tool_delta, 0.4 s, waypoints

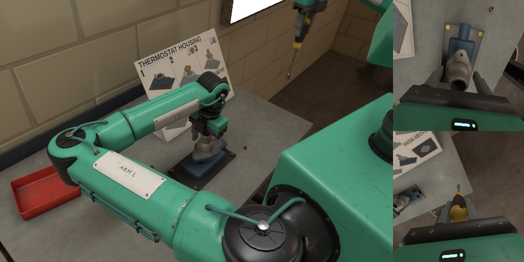R 376 376 930, 0 100 0, 83 0 56, 33. L 67 636 643, 0 100 1, 76 0 -65, 75. Base. Camera 738, 4 67 74, 100 -6 0

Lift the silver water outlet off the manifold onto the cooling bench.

R500500500500500500490 L500500505500500500460
